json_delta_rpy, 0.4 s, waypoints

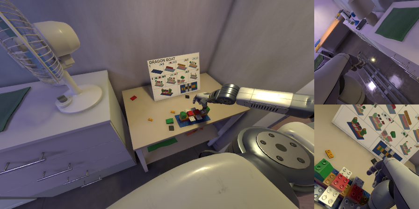R 364 -472 100, 0 0 -100, 98 -19 0, 49, tips 15 4 122, 15 93 126, 6 43 75, -10 40 66, -22 39 59. L 322 242 522, -5 4 -100, -45 -89 -2, 96, tips 15 12 123, 21 -106 124, 4 -106 125, -13 -107 122, -28 -104 102. Base. Head -29 48. Camera 118 -38 601, 58 -33 -74, -49 -87 0

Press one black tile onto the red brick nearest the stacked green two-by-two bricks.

{"right": {"position": {"x": 42.8, "y": -21.0, "z": -9.9}, "rotation": {"roll": 0.0, "pitch": 0.1, "yaw": 15.4}, "grip": 0.31, "thumb": {"thumb_x": 0.3, "thumb_y": 13.0, "thumb_z": -15.7}, "index": {"index_x": 0.9, "index_y": -16.0, "index_z": -18.6}, "middle": {"middle_x": 0.0, "middle_y": 0.0, "middle_z": -0.1}, "ring": {"ring_x": 0.0, "ring_y": 0.0, "ring_z": 0.1}, "little": {"little_x": 0.6, "little_y": -0.2, "little_z": -0.8}}, "left": {"position": {"x": 0.4, "y": -0.2, "z": -0.1}}, "head": {"pan": 0.1, "tilt": 0.0}}
